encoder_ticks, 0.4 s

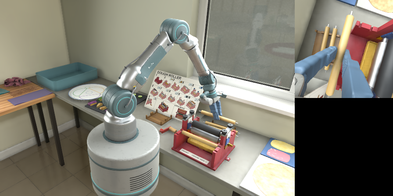R joints 89 41 103 -37 31 -77, -42 -592 143, -31 -17 -94, -33 94 -6, 20. Torso joints 253. Base. Camera -828 380 838, 77 -48 -43, -53 -85 0
3066,2517,3221,1626,2401,1175,20,253,0,0,2048

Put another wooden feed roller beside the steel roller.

3092,2470,3336,1567,2378,1231,11,253,0,0,2048
